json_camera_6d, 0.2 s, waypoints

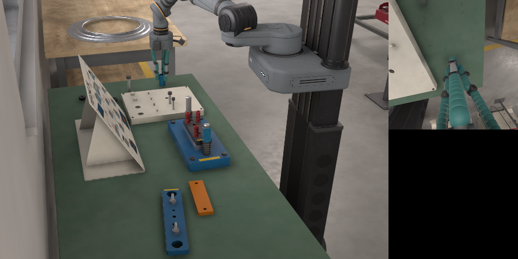R -142 -233 2145, -1 88 48, -73 -34 60, 25. Base. Camera 879, 1 -88 -48
{"arm": {"position": [-0.142, -0.233, 2.145], "rotation": [-0.689, 0.343, -0.639, -0.725, -0.338, 0.600], "gripper": 0.025}, "base": [0.000, 0.000, 0.000]}

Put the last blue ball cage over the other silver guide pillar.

{"arm": {"position": [-0.139, -0.253, 2.125], "rotation": [-0.689, 0.342, -0.639, -0.725, -0.338, 0.601], "gripper": 0.020}, "base": [0.000, 0.000, 0.000]}
